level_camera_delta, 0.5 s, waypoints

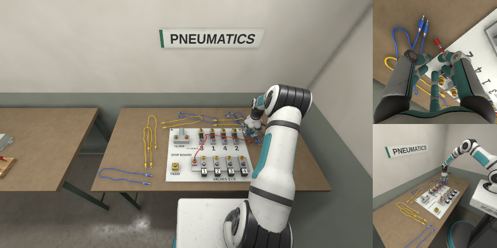R 427 833 621, 10 100 -1, -99 10 11, 32, tips 0 -24 147, 23 -7 147, 14 19 146, -14 19 146, -23 -8 146. Base. Camera 933, 0 77 64, 100 0 0

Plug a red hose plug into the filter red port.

R522571475499498498501t500500500i500500500m500501500r500500500l500500500 B500500500
